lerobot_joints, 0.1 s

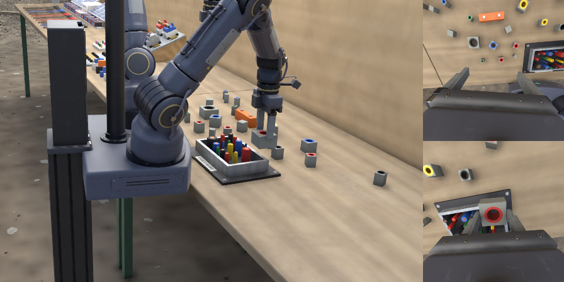R joints -17 38 13 106 -34 51 48, 413 -44 978, 1 0 -100, 8 -100 0, 59. L joints -4 -3 -16 99 -21 80 -9, 350 365 1163, 0 0 -100, 0 -100 0, 110. Torso joints 575. Base. Camera -195 -1515 1534, 27 90 -35, 96 -27 5
{"right_j1.pos": -16.8, "right_j2.pos": 38.2, "right_j3.pos": 12.6, "right_j4.pos": 106.1, "right_j5.pos": -34.0, "right_j6.pos": 51.3, "right_j7.pos": 47.9, "right_grip.pos": 53, "left_j1.pos": -4.2, "left_j2.pos": -2.5, "left_j3.pos": -15.9, "left_j4.pos": 99.3, "left_j5.pos": -20.7, "left_j6.pos": 79.6, "left_j7.pos": -8.6, "left_grip.pos": 100, "t1.pos": 575.4, "forward.pos": 0.0, "left.pos": 0.0, "turn_left.pos": 0.0}

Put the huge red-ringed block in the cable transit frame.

{"right_j1.pos": -19.8, "right_j2.pos": 37.9, "right_j3.pos": 13.9, "right_j4.pos": 110.1, "right_j5.pos": -34.4, "right_j6.pos": 49.8, "right_j7.pos": 49.1, "right_grip.pos": 44, "left_j1.pos": -4.2, "left_j2.pos": -2.5, "left_j3.pos": -15.9, "left_j4.pos": 99.3, "left_j5.pos": -20.7, "left_j6.pos": 79.6, "left_j7.pos": -8.5, "left_grip.pos": 100, "t1.pos": 575.4, "forward.pos": 0.0, "left.pos": 0.0, "turn_left.pos": 0.0}
